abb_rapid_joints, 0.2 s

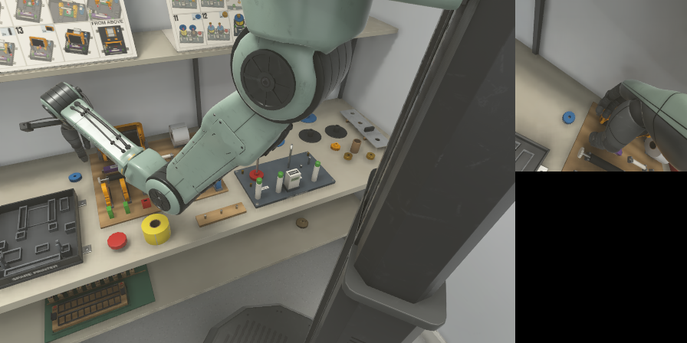R joints 7 29 83 -21 -82 33, 737 -141 120, -1 0 -100, 73 -68 -1, 42, tips 19 26 149, 31 87 150, 9 87 150, -13 48 80. Torso joints 627. Base. Camera -23 360 747, 26 -70 -67, -91 -40 6
MoveAbsJ [7.4,29.1,83.5,-20.7,-82.1,32.6], vmax, fine, tool0;
g_MoveTo 42.1;
Set_thumb [19.5,25.6,148.5];
Set_index [30.6,86.7,149.8];
Set_middle [8.7,86.8,149.9];
Set_ring [-13.5,48.4,79.8];
Set_torso [626.8];
Set_base [0.0,0.0,0.0];

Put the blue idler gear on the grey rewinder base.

MoveAbsJ [5.4,33.3,72.7,-21.6,-75.8,36.3], vmax, fine, tool0;
g_MoveTo 41.9;
Set_thumb [19.6,25.4,148.5];
Set_index [30.6,86.1,149.9];
Set_middle [8.7,87.0,149.9];
Set_ring [-13.5,47.9,79.4];
